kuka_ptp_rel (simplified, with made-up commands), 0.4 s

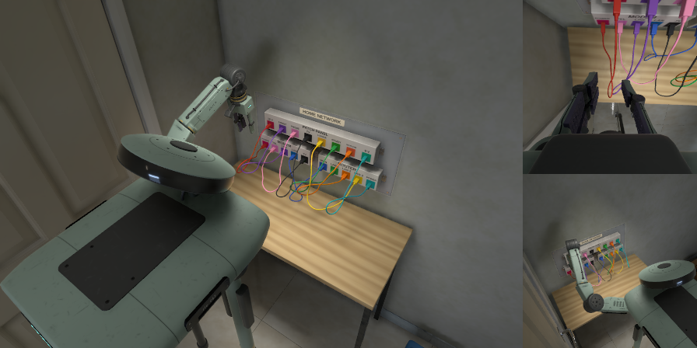R joints -79 115 63 81 -110 -107 -14, 676 269 374, 19 1 -98, 2 -100 -1, 39. Torso joints 590. Base. Camera -209 -505 1123, 59 48 -65, 59 -81 -6

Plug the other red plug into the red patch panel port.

PTP_REL {A1 -19.48, A2 -6.37, A3 -11.97, A4 13.39, A5 -2.25, A6 2.12, A7 3.68}
GRIP(66.3)
SET_torso({t1 -0.9})
